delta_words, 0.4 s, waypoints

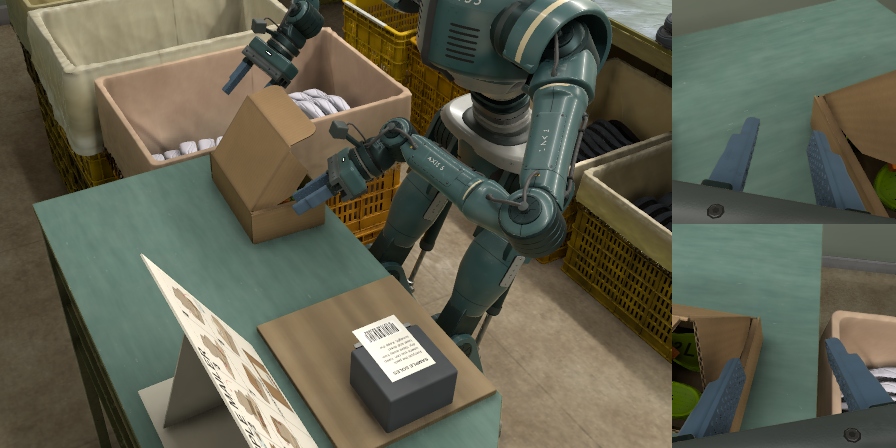R -181 815 1433, -63 64 -44, -69 -20 69, 67. L -46 844 1120, -83 54 -16, -4 23 97, 41. Base. Camera 966, 1 62 78, 100 -2 0

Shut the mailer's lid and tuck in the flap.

R left 1 up 38 near 10 tipaway 13 ccw 16 tipright 9 open 14 L left 45 up 4 near 25 tipnear 3 cw 16 tipright 16 open 9 B500500500
